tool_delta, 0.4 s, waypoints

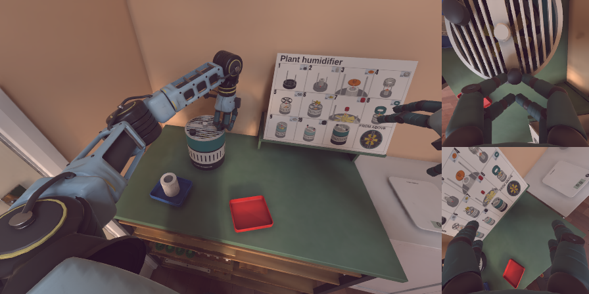R 393 231 263, 24 77 59, 52 41 -75, 112, tips 19 -66 131, 19 66 131, -19 66 131, -19 -66 131. L 18 400 530, 0 100 -1, 43 1 90, 19, tips 18 17 130, 19 -19 131, -19 -7 128, -19 7 127. Base. Head 32 44. Camera 1416, 0 69 72, 100 0 0

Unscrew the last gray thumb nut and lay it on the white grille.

R500500500500500500500t500500500i500500500m500500500r500500500 L510517500500499382485t500491497i499518493m500505498r500495498 E499500
